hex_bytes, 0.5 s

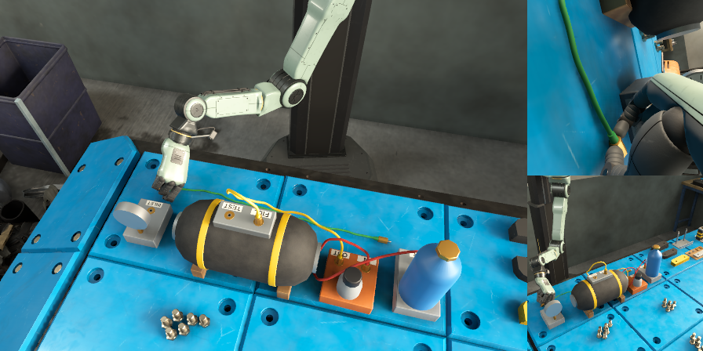R -321 987 692, -55 83 -10, 12 -4 -99, 4, tips 21 39 129, 24 70 130, 8 54 76, -14 52 67. Base. Camera 1790, -2 80 60, 100 3 0

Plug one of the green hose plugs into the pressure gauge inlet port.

7957CD7247D58468CAFFF80E81C7ED80C7F07EF80080A7ED8007FF7FD800800800
